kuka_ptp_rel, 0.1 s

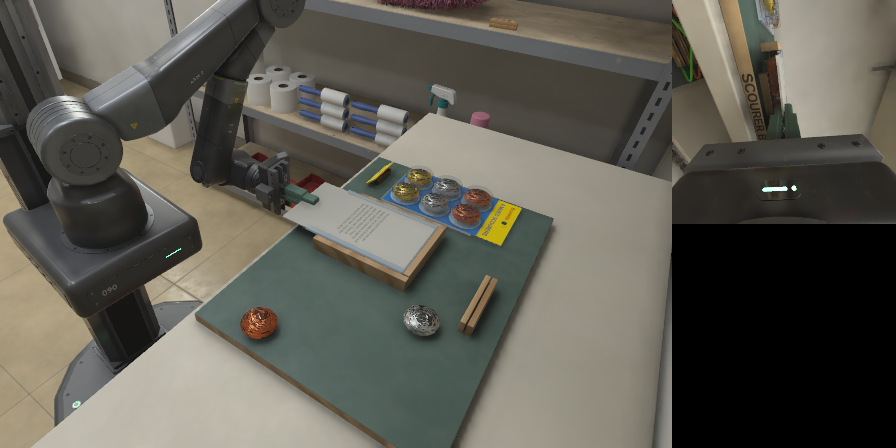R joints -80 73 129 -106 96 111, 312 303 47, 99 12 0, 0 -1 100, 2. Torso joints 431. Base. Camera 798 -210 573, -49 60 -64, 76 65 3

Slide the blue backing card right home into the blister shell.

GRIP(17.7)
